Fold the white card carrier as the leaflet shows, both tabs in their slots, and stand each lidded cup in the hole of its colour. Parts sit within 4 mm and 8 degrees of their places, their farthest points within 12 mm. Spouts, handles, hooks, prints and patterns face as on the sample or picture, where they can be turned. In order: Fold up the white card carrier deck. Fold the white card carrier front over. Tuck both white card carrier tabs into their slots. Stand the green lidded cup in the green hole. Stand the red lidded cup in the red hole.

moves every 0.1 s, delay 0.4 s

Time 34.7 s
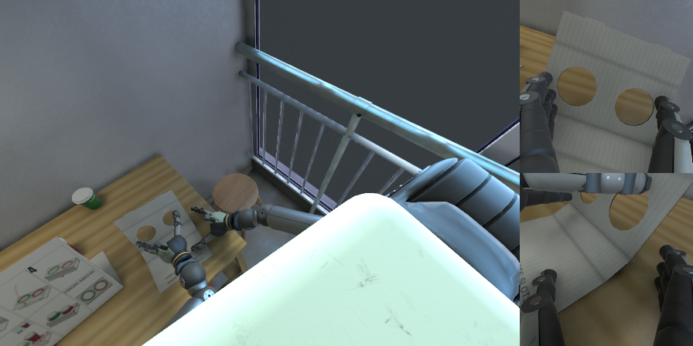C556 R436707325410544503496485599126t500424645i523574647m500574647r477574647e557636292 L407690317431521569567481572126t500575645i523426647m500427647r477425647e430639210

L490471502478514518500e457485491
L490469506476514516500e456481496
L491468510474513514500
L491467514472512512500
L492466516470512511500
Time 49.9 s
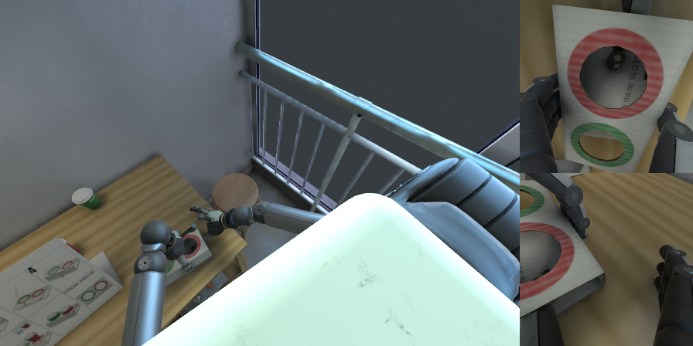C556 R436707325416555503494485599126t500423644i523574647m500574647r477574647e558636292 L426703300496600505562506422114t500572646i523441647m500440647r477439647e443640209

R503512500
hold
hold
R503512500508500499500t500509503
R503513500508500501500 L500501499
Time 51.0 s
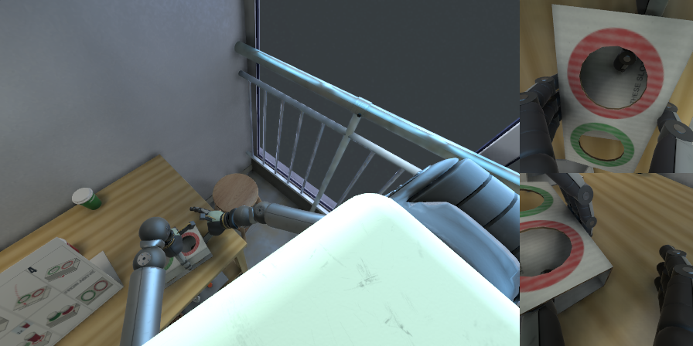C556 R436707325414551503494485599126t500424645i523574647m500574647r477574647e558636292 L424703302495600505562507422113t500572646i523443647m500442647r477441647e441640210

Rt500509504
L500501500t500487504i500508501m500511501r500511501
L500501499501500500500t500496502i500503501m500504501r500504501
R502515500 L501501498t500501500i500499500m500499500r500499500
Rt500509503 L501501498501501501500
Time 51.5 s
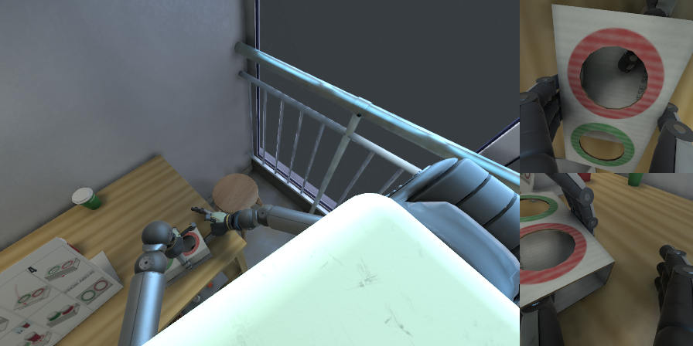C556 R436707325410543503496485599126t500424645i523574647m500574647r477574647e558636292 L423704303491599511561514422112t500573645i523444647m500443647r477442647e439640207

L501502498t500500501i500499500m500499500r500499500
Rt500508503 L501502498i500499500m500499500r500499500
L501501498t500499501i500498500m500498500r500498500
L501502498i500493500m500493500r500494500
Lt500496502i500489500m500493501r500491500
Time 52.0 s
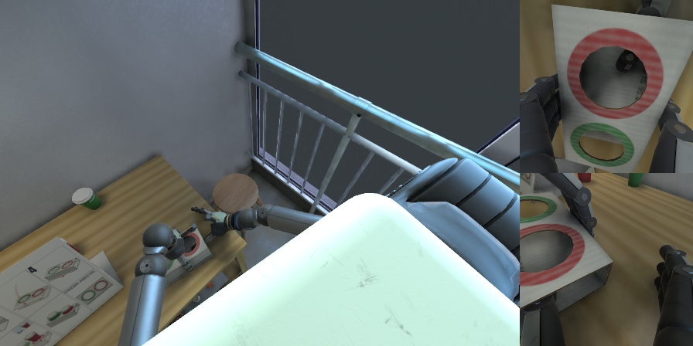C556 R436707325410543502496485599126t500425645i523574647m500574647r477574647e557636292 L424704302491599512561515422119t500577644i523442647m500441647r477439647e439640206

Lt500495502i500490499m500491500r500492500
Rt500507503 L499501501t500494503i500495500m500496500r500497500
Lt500494502i500499500
Rt500507502 L498501501t500494502
Lt500494502i500501500
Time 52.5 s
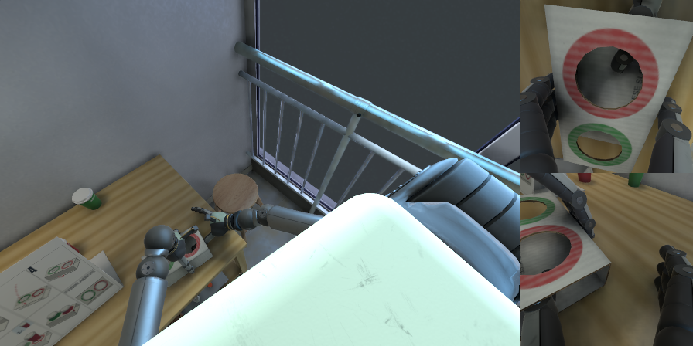C556 R436707325410543502496485599126t500425645i523574647m500574647r477574647e557636292 L425705301491599512560515422126t500579644i523431647m500432647r477430647e439640205

hold
Lt500493503
hold
hold
R501514500509501495500 L498500501t500493503
R501513500509501492500t500507503 L498498501i500501500m500501500r500501500
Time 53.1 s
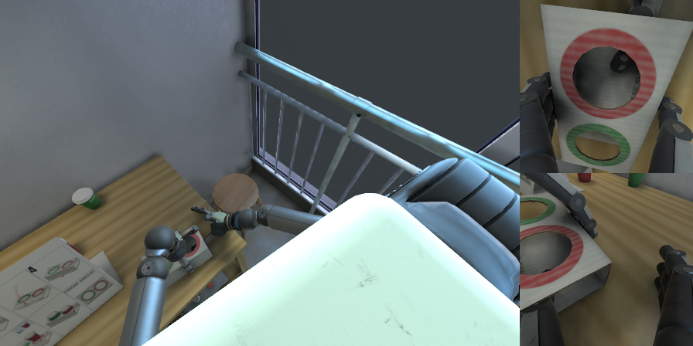C556 R436707325410543503496485599126t500424645i523574647m500574647r477574647e557636292 L425705301491599512560515422126t500577644i523430647m500429647r477429647e438640205

R501512500509501491500 L498498502500500499500t500492503i500503501m500502501r500503501
R501512500508501491500 L498499501499500499500
R501512500508501492500 L499499501498500499500
R502512500509501493500 Lm500502500r500503501
Lt500494502i500502500m500503500r500504501
Lt500493502
L499501499t500492503i500503501m500503501r500505501
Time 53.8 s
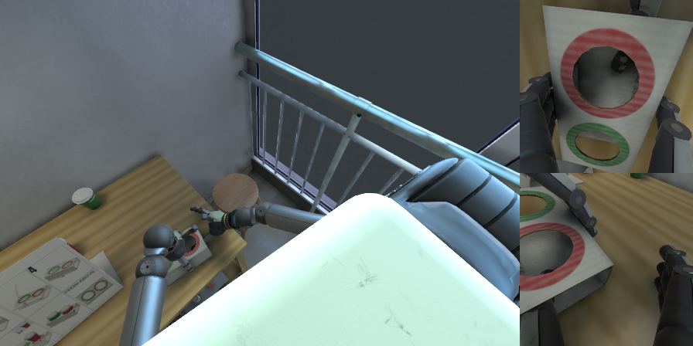C556 R436707325414551502494485599126t500424645i523574647m500574647r477574647e558636292 L425704301492599510561513421126t500574645i523432648m500430648r477430647e440640206

Rt500509504 Lt500491502i500503501m500504501r500505501
L500501499i500504501r500506501
L501501498t500491502i500504501m500505501
L501501496t500490502i500506501m500506501r500507502
L502501496t500489502i500506501m500507501r500508502
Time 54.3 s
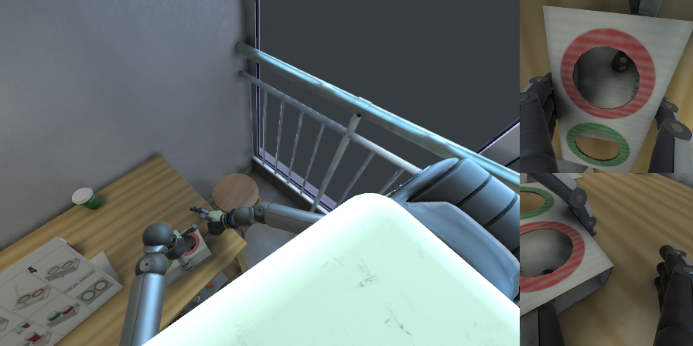C556 R436707325415552503494485599126t500423644i523574647m500574647r477574647e558636292 L425704301493599509561512421122t500572646i523433648m500432648r477432647e440640207

Rt500508503 Lt500489502i500507501m500507501r500509502
Lt500489502i500507501m500508502r500510502
Lt500488502i500508501m500509502r500511502
L500501499500500500500t500487502i500509501m500510502r500511502
Rt500507502 Lt500487501i500509501m500510501r500512501
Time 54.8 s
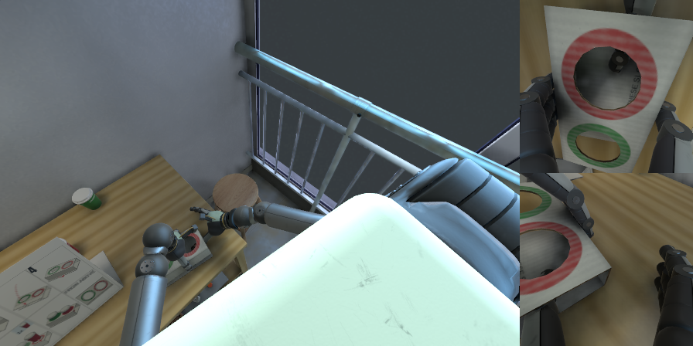C556 R436707325415553503494485599126t500424645i523574647m500574647r477574647e558636292 L425704300493599509561512421114t500566647i523436648m500435648r477434648e440640206

Lt500487501i500510501m500511501
Lt500486502r500513502
Lt500486502i500510502m500511502
R503512500
R503513500508500498500 L501500498t500485502i500511502m500512502r500514502
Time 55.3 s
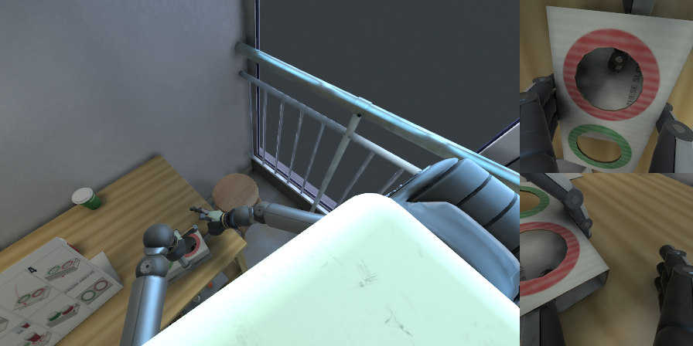C556 R436707325415553503494485599126t500424645i523574647m500574647r477574647e558636292 L426704300493599509561512422108t500563647i523438648m500437648r477436647e440640206

R503513500508500500500 L502501496t500484502i500512501m500513502r500515502
R504513500508501501500t500509504 L502501495501500501500
R504514499509501502500 L503501495i500513502m500514502
R504514499509501503500 L503502495501500501500
R504515499509501503500t500510504 L502502496502500501500
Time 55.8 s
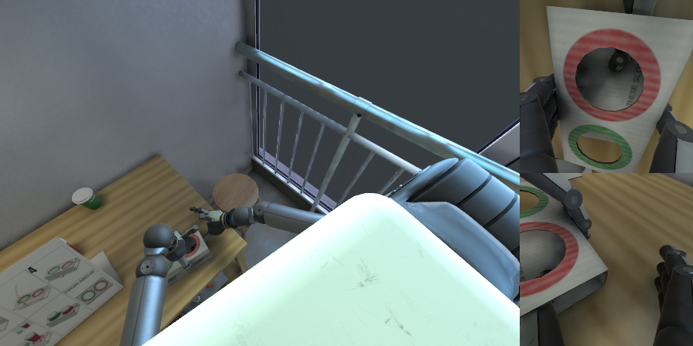C556 R436707325415553503494485599126t500423644i523574647m500574647r477574647e558636292 L426704300493599510561512422106t500561647i523439648m500438648r477437647e441640205

R504515499509501502500 L502503497
R503515500509501501500t500510504 L501504498
R503515500509501500500 L501504498
L501505498499500500500
R502515500
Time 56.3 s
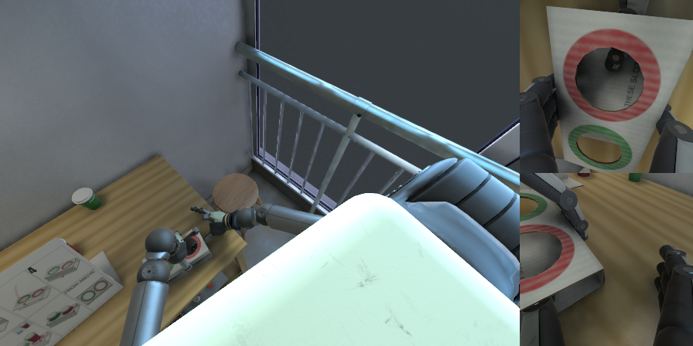C556 R436707325411545503496485599126t500423645i523574647m500574647r477574647e558636291 L426705299490599513561516422105t500560647i523438648m500437647r477436647e439640202

L501505497
hold
hold
Rt500508503 Lt500490502i500513502m500513503r500515503
Lt500493502i500511502m500512503r500513503
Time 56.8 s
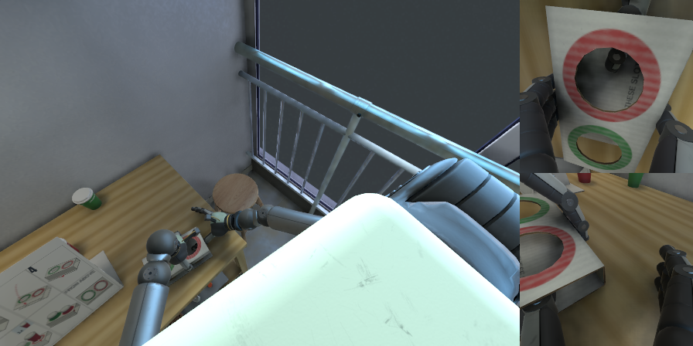C556 R436707325410543503496485599126t500424645i523574647m500574647r477574647e557636292 L426705300489598514560518422105t500560647i523438648m500437647r477436647e437640202

L501505498t500495501m500511502
Lt500495501i500510502m500510502r500512502
Lt500497501i500507502m500508502r500507502
L500505499t500498501i500506501m500506501r500506501
Rt500507503 Lt500499501i500505501r500507502
L500505499m500505501
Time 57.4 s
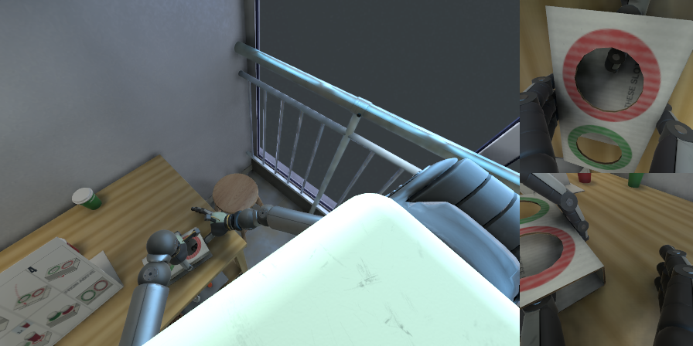C556 R436707325410543503496485599126t500424645i523574647m500574647r477574647e557636292 L426705300489598514560518422107t500562647i523438648m500437648r477436647e437640202

L500505499
Rt500507502
L500504499t500496501i500506501m500506501
Lt500495501
Lr500508501
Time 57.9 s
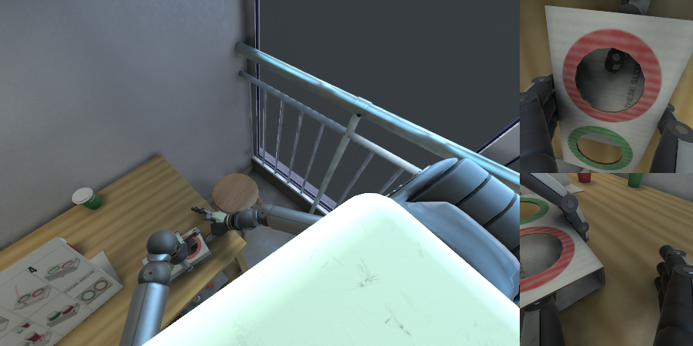C556 R436707325410543503496485599126t500424645i523574647m500574647r477574647e557636292 L426706300489598514560518422111t500565646i523438648m500437647r477436647e437640202

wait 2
L499504500t500498501i500503501m500503501r500504501
Lt500500501i500499500m500499500r500500501
L498503501t500499500i500501500m500501500
Rt500508503 Li500501500m500501500r500501500
hold
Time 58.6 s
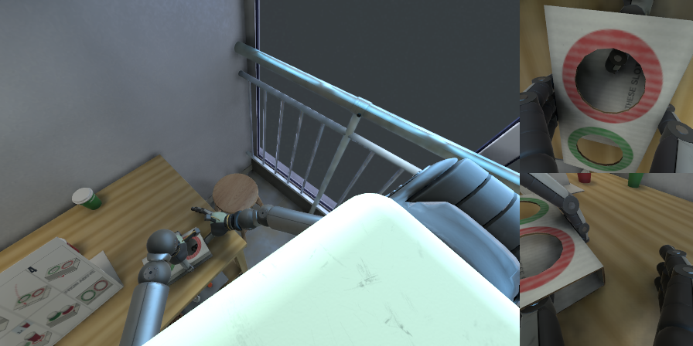C556 R436707325410543503496485599126t500424644i523574647m500574647r477574647e557636292 L426706300490599513560517422111t500565646i523438648m500437647r477436647e438640203

hold
R502514500509501495500 Lt500497500i500499500
R502513500509501493500 Lt500490502i500504501m500504501r500504501
R501513501509501492500 L498500501t500483502i500508501m500508501r500508502
R501512501509501492500 L498499501t500481502i500509501m500510501r500510502
R502512501508501492500t500508504 L498498501i500509501m500510502r500510502
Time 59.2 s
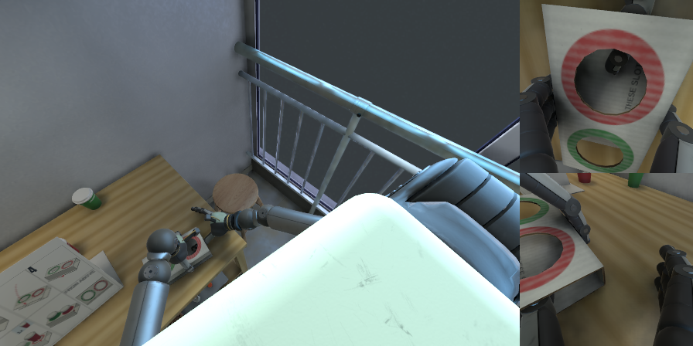C556 R436707325410543503496485599126t500424645i523574647m500574647r477574647e557636292 L426706300490599513561516422112t500566645i523437647m500436647r477435647e438640203

R502512501508501492500 L498497501
R502512500508501493500 L499496500t500488502
R502511499508500493500 L500495499t500492501
L500495500500500500500t500493501i500507501m500508501r500508501
R503511499509500495500t500509503 L500495500500500499500t500494501i500506501m500507501r500507501
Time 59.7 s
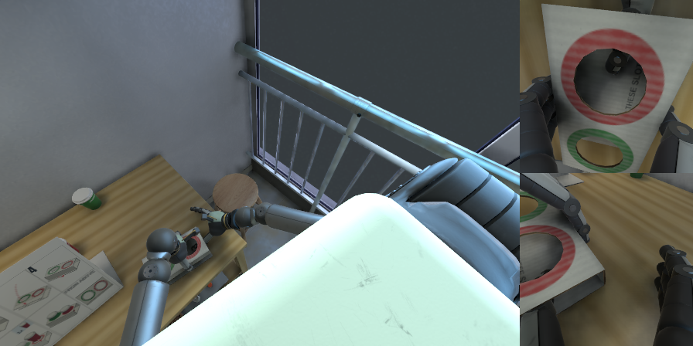C556 R436707325414551503494485599126t500423645i523574647m500574647r477574647e558636292 L426706300490599512561515422104t500559646i523439647m500438647r477436647e439640204

Lt500495501i500505501m500506501r500506501
Lt500496501i500503500m500503500r500503500
Lt500497501
Lt500497501i500502500r500504501
Lt500497501r500503501
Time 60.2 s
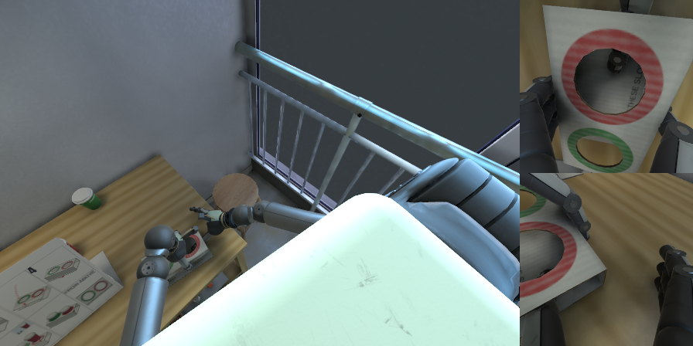C556 R436707325417555503493485599126t500423645i523574647m500574647r477574647e558636292 L426705300493599510561512422104t500560646i523439647m500438648r477437647e441640205

R503512500 Lt500497501i500502501m500503501
hold
Lt500495501
Lt500493501i500503500
Lt500491502i500504501m500505501r500505501
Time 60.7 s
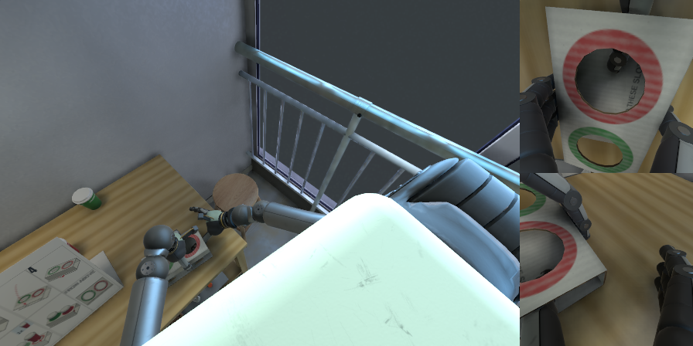C556 R436707325417556503493485599126t500424645i523574647m500574647r477574647e558636292 L426705300492599510561513422107t500562646i523438647m500438647r477437647e440640205

R504512500508501499500 L500500500t500490502
R504513500508501501500 L499500501501500501500t500489502i500505501m500506501r500506501
R505513500508501502500 L499501501502500502500t500490501
R505514500508501503500 L499502501i500506500r500507501
R504515500508501503500 L499502500
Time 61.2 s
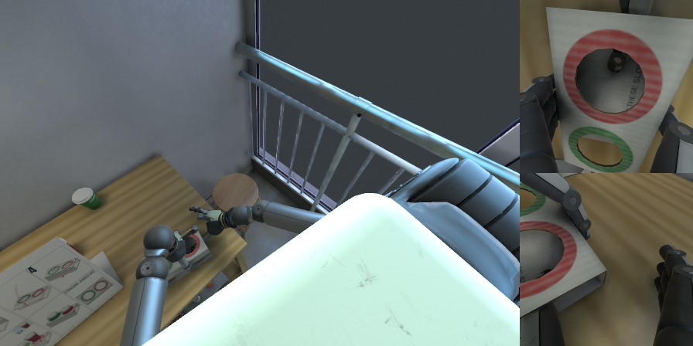C556 R436707325417555503493485599126t500423645i523574647m500574647r477574647e558636292 L426705300492599510561513422107t500562646i523439648m500438647r477437647e440640205

R504515500508500503500 L499503500
R504515500509500503500 L500504500t500494501i500504501r500505501
R504515500509501502500t500509503 L500504500t500496501i500503501m500504501r500504501
R503515500509501500500 L500504500t500498501i500502501m500502500r500502501
R503515500
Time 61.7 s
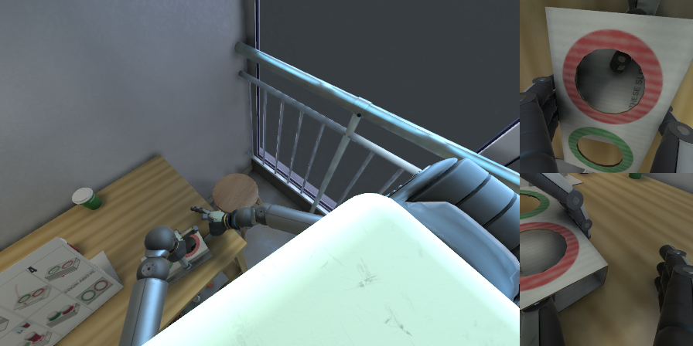C556 R436707325412547503495485599126t500424645i523574647m500574647r477574647e557636292 L425705301490599512561516422104t500560646i523440647m500438647r477438647e438640204

Lt500498500i500502500
L500502500500500500500i500502500
hold
Lt500496501m500502500
hold
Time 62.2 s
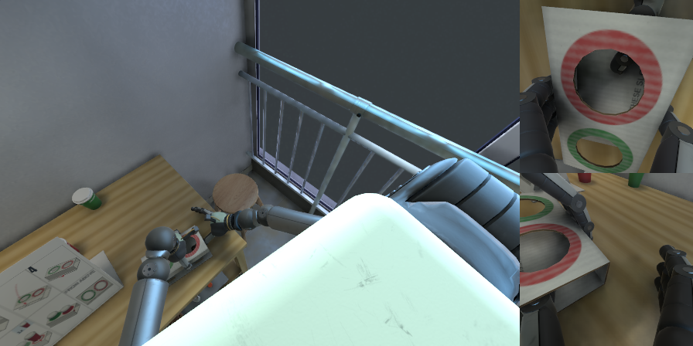C556 R436707325410543503496485599126t500425645i523574647m500574647r477574647e557636292 L425706301490599513561516422107t500562646i523439647m500438647r477437647e438640205

L500502499
Li500501501r500502500
L501502498t500498500i500501500m500501500r500501500
L501502498t500500499i500501500m500501500r500501500
L501502498t500501500i500501500m500500501r500500501
Lt500499500
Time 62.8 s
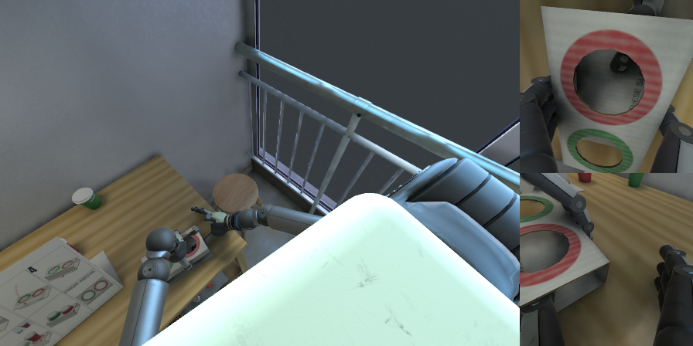C556 R436707325410543502495485599126t500425645i523574647m500574647r477574647e557636292 L425706301490599513561517422108t500563645i523438647m500438646r477437647e438640204

Lt500498501i500501501m500501501r500501501
Lt500498501i500500501m500501500r500501500
Rt500508503 Lt500499501
L500503500m500501500
Lr500502501
